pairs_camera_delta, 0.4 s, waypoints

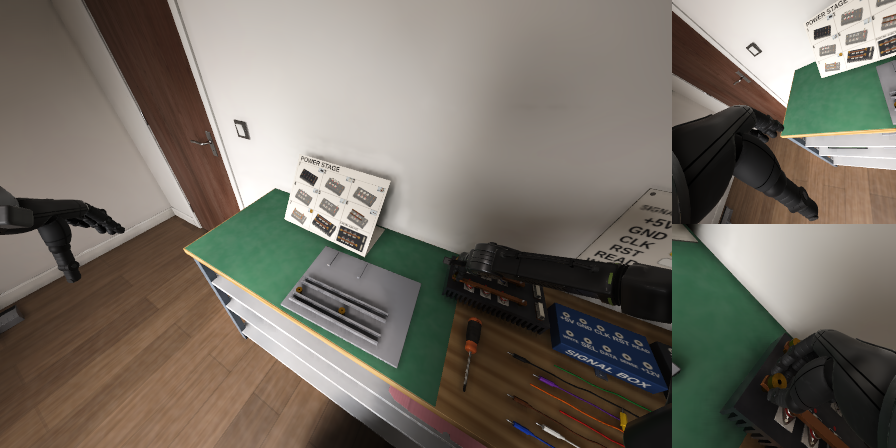R 387 160 708, 1 76 65, 43 -59 69, 12, tips 12 26 105, 21 51 106, 5 50 105, -8 35 47, -18 35 43. L -377 40 352, 0 76 65, 13 64 -75, 81, tips 13 10 103, 18 -89 104, 3 -90 105, -11 -90 102, -24 -88 86. Base. Camera 664, 0 -76 -65

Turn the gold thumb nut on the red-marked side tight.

R: position x=-1 y=+0 z=+0 rotation rx=-0.1 ry=+8.1 rz=+6.3 grip=-12 thumb thumb_x=+6 thumb_y=+21 thumb_z=-8 index index_x=-3 index_y=-12 index_z=-4 middle middle_x=+0 middle_y=-8 middle_z=-3 ring ring_x=-1 ring_y=+1 ring_z=-1 little little_x=+0 little_y=+0 little_z=+0 | L: position x=+0 y=+0 z=+0 | base forward=+0 left=+0 turn_left=+0.0
